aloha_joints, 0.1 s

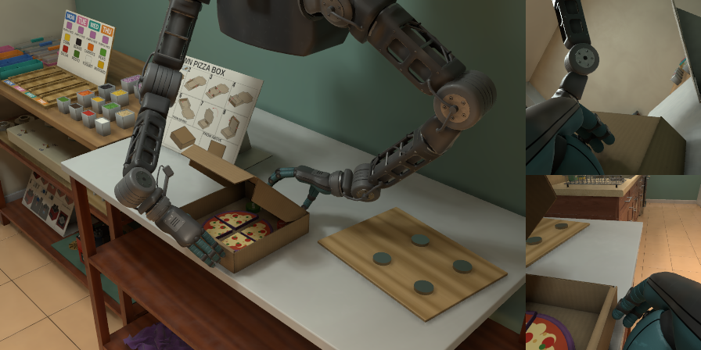R joints 27 0 -53 56 71 -71 -45, 345 106 908, -54 2 -84, 9 100 -3, 88, tips 15 -5 125, 21 98 125, 4 98 125, -13 99 121. L joints -16 64 -77 108 33 40 -36, 83 122 938, 38 -54 -76, -21 74 -63, 89, tips 17 6 124, 21 -99 125, 4 -98 125, -12 -99 122. Torso joints 592. Base. Camera 1133 1084 1793, -62 -62 -49, -71 71 0
[-0.284, 1.115, -1.335, 1.877, 0.575, 0.700, -0.622, 0.93, 0.017, 0.006, 0.124, 0.021, -0.099, 0.125, 0.004, -0.098, 0.125, -0.012, -0.099, 0.122, 0.474, -0.001, -0.917, 0.986, 1.233, -1.244, -0.782, 0.92, 0.015, -0.005, 0.125, 0.021, 0.098, 0.125, 0.004, 0.098, 0.125, -0.013, 0.099, 0.121, 0.592, 0.000, 0.000, 0.000]

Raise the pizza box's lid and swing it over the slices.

[-0.323, 1.119, -1.287, 1.916, 0.715, 0.645, -0.608, 0.91, 0.014, 0.004, 0.124, 0.021, -0.098, 0.126, 0.004, -0.098, 0.125, -0.014, -0.098, 0.122, 0.471, 0.000, -0.917, 0.989, 1.232, -1.243, -0.780, 0.91, 0.018, -0.005, 0.124, 0.021, 0.098, 0.125, 0.004, 0.098, 0.125, -0.013, 0.099, 0.121, 0.592, 0.000, 0.000, 0.000]
